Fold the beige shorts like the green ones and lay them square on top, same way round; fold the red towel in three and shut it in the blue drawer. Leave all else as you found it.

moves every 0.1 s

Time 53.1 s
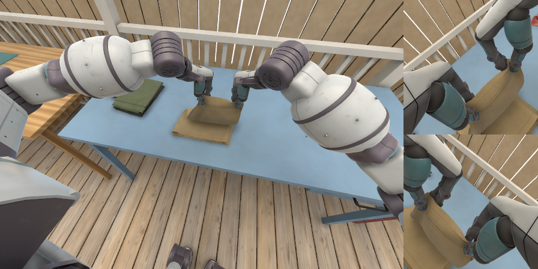C555 R536608361495600502487497599000t522547653i530565655m507563654e626594265 L502608368506600499446503416000t524455654i531434656m505441654e370567328 E522555

R496525474504500501500 L493525474504500498500
R496527474504500500500 L493527474504500498500
R496529475504500500500 L493528475504500498500
R496529476505500500500e507517470 L493529475504500497500
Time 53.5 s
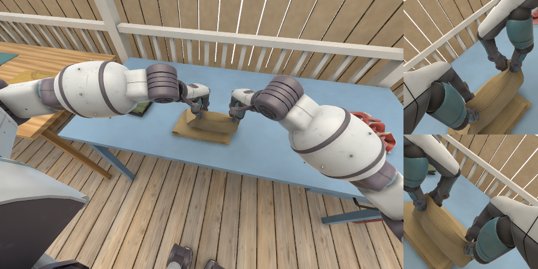C555 R534618351494599509487490599000t522547653i530565655m507563654e628602254 L499618358509599505447510416000t524455654i531434656m505441654e365571321 E522555

R496529476505500501500e506516470 L494529476503500497500
R497530476504500501500 L494530476503501498500
R497531477504500500500 L494531477504501498500e490507486
R497532479505500500500 L494531478504500498500e491507486
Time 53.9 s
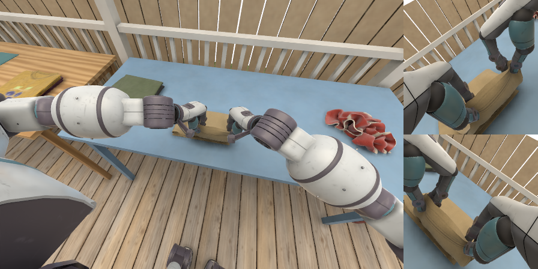C555 R532630341493599515487484598000t522547653i530565655m507563654e630609241 L497630349513599511447516417000t524455654i531434656m505441654e360574315 E522555

R497532480505500500500 L494532480504500497500
R497531482504500500500 L495531482504500497500
R498529485503500500500 L495529484503500498500
R499523490503500501500 L497522489502500499500
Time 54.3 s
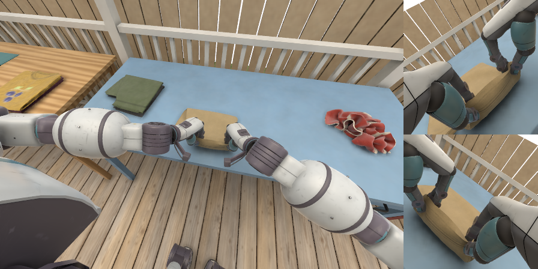C555 R530642334492597521487478597000t522547653i530565655m507563654e629616230 L495642342516597516447522418000t524455653i531434656m505441654e358579310 E522555

R500517493 L498516493502500499500
R501510496501500500500t504536484 L499509497
hold
hold
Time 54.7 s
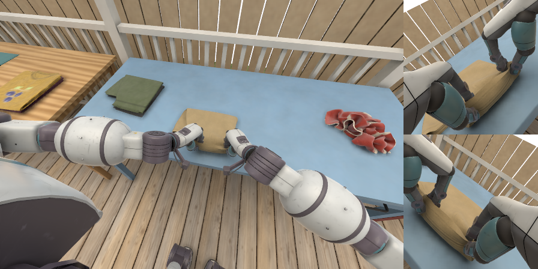C555 R530646332491597523487476596000t522547653i530565655m507563654e629618225 L495646340517597518448524418000t524455653i531434656m505441654e357581308 E522555

hold
R501502501497500499500t503532486i499479490m499492495 L499501501497500502500t501467486i498524489m502507495
R500502500493500498500t501513494i500495496m499504498e500495515 L500501500494500504500t499485494i499506496m501494499
R500502500491500498500t499491499i500514499m499518500 L500500500493500506500t497507499i499486500m501483500
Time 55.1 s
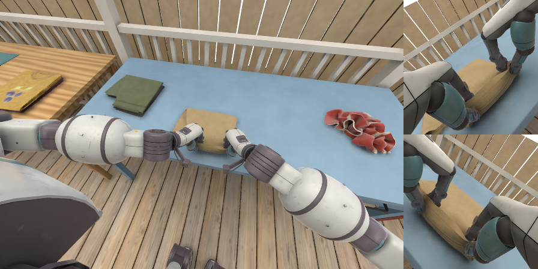C555 R529647332492598519487480597000t523548653i531566655m506564654e629617228 L495647339515598514447520418000t524455653i530433656m505439654e358581309 E522555

R500501499491501498500t499482500i499519501m500516500 L500501500493500506500t497515500i500482499m501480501
R499501499491501498500t499479501i499521500m500520501 L500500500493500506500t497519501i500481499m501481500
R498500498491500498500t500486501m500511501 L500500498492500506500i500489499m501485501
R498500498490499498500t500496500i500504499m500506500 L501499498493500505500t500505500i500497500m500493500
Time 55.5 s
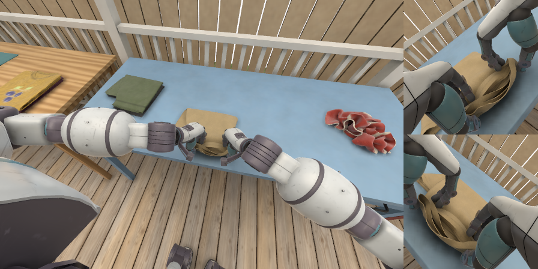C555 R529647331495600507487492599036t521530653i529587654m506586654e628615234 L495647338507600504446507416035t521470653i530413654m506416654e361581313 E522555

R499500499490500498500i500499500 L501501498493500505500t500499500e509498512
R499500500491500498500m500499500 L501501499493500506500i500502500
R499501499491500498500t500503500i500501500m500501500 L500501499492500506500
R499501498491500498500t500508499i500498500m500499500e496493517 L501500499492500506500
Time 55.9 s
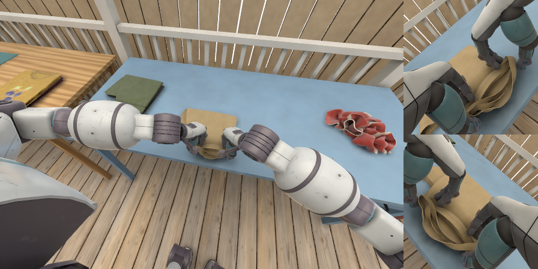C555 R529647330498600496487504599036t522530653i529586654m506586654e626614241 L494647337500600495446496416036t521470653i530414655m506414654e365581317 E522555

R498501498492500498500t501514498i500494499m500497499 L500500498493500505500
R499500498494500498500t501516496i500491498m500495498 L500500498495500504500
R499500497495500498500t501510498m500495499 L500500497496500503500
R498500496495500498500t500502500i500498500 L500500496496500503500
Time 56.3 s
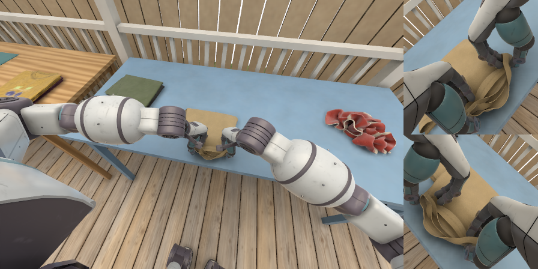C555 R529648328501599484488515598015t523545650i530579653m506582653e625612246 L494647336493599486447484417035t521470653i530414654m506414654e368581320 E522555

R498500495494499498500t499496502i500502501m500500501 L500500494496500504500
R498500493493499498500t499495502i500503501m500500501 L499500493495500505500
R497500491492500498500 L499500491494501505500
R496500489492500499500t500497501 L499500489493501505500
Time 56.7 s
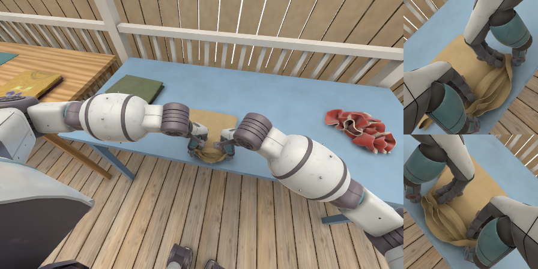C555 R528648326503597477487523596020t522541652i530581654m506582654e623612250 L494647333488597480448477418035t521470653i530414654m506414654e371582322 E522555

R496500487492500499500i500501501 L498500487493500505500
R496500486492500499500t500498501 L498499486493500505500
R496499485492500499500t500498500 L498499485493500504500
R496498486492500499500t500492500i500502500m500503500 L498498485493500504500
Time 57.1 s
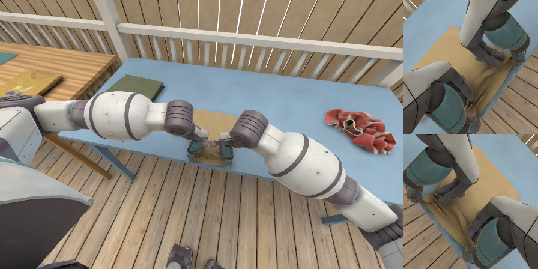C555 R526647319504594465488535593023t521539653i530582655m506582654e621612252 L492647327481593470450464421035t521470653i530414654m506413654e374583324 E522555

R496497486492500499500t500492500i500503500m500504500 L497498485493500505500m500501500
R496495488492500498500 L498496487494500505500m500502500
R497493491492501497500e494495515 L499494490494499506500
R498488496494501496500e499485520 L499489495496499506500
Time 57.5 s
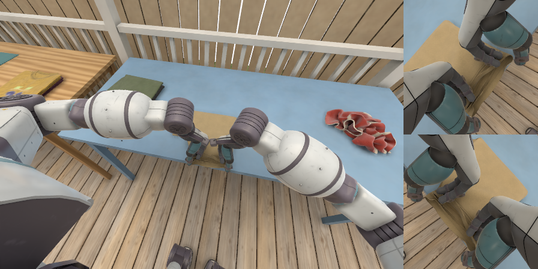C555 R525645314503590456487544589034t521531653i530585655m506585654e620612253 L491645321478590461450456426035t521470653i530415654m506413655e374583324 E522555

R500484500495502496500e504476524 L499486500498498506500m500502500
R502479503e507468527 L498481503499498506500
R503478504497502496500e507467526 L498480504m500502500
R503479504497501496500e504475521 L498481505500499505500
